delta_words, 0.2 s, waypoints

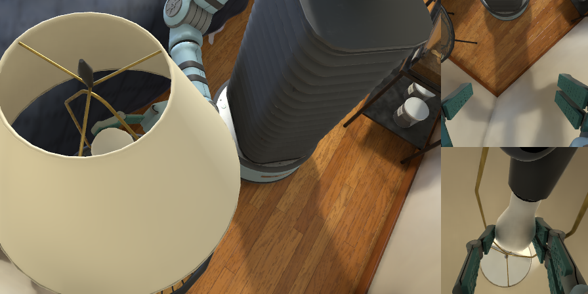R -78 468 189, -56 -60 -57, 63 14 -76, 58. L 593 450 190, 0 100 0, 98 0 20, 120. Camera 1534, 14 91 38, 99 -15 0

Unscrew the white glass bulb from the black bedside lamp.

R left 1 away 1 ccw 2 close 3 L up 1
